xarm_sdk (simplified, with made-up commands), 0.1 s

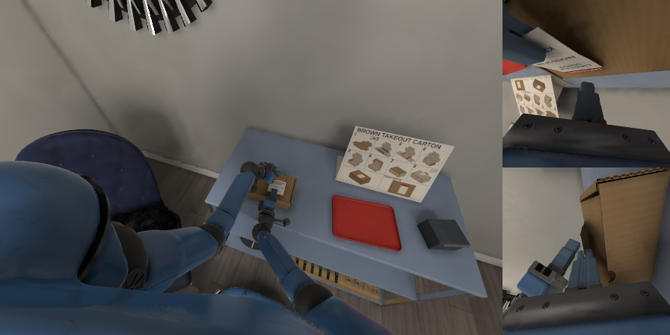R 588 90 899, 98 4 -17, -17 -1 -98, 0. L 681 100 918, 60 -43 -67, 59 81 0, 0. Base. Head 20 52. Camera 100 25 1701, 58 21 -79, 34 -94 0
right.set_servo_cartesian([588.5, 89.8, 899.4, -100.0, -0.1, -87.9])
right.set_gripper_position(3)
left.set_servo_cartesian([681.1, 100.4, 917.5, 179.7, 47.9, 143.9])
left.set_gripper_position(0)
base.move(0.0, 0.0, 0.0)
head.move(20.2, 52.0)

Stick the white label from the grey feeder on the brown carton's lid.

right.set_servo_cartesian([587.4, 90.3, 889.6, -100.1, -0.1, -87.9])
right.set_gripper_position(0)
left.set_servo_cartesian([681.9, 94.5, 905.1, 179.7, 47.9, 143.9])
